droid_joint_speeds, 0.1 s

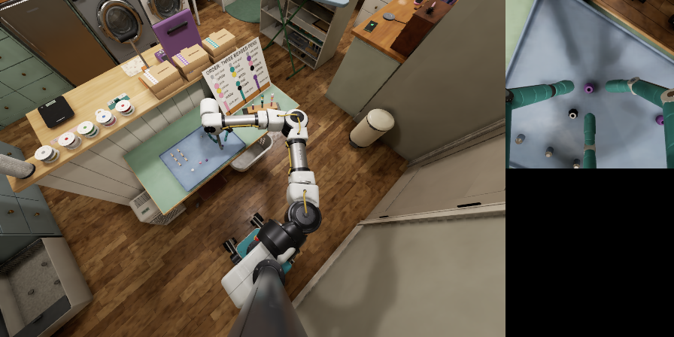R joints 94 48 -86 102 88 -93 -37, 633 -239 48, 0 0 -100, -2 100 0, 45, tips 0 -29 200, 25 14 200, -25 15 200. Torso joints 254. Base. Camera 130 -45 951, 27 -24 -93, -66 -75 0

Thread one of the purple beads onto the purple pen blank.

[0.00, 0.01, 0.00, -0.01, 0.00, 0.00, -0.02, 0.74, 0.000, 0.000, 0.000, 0.000, 0.000, 0.000, 0.000, 0.000, 0.000, 0.000, 0.000, 0.000, 0.00]
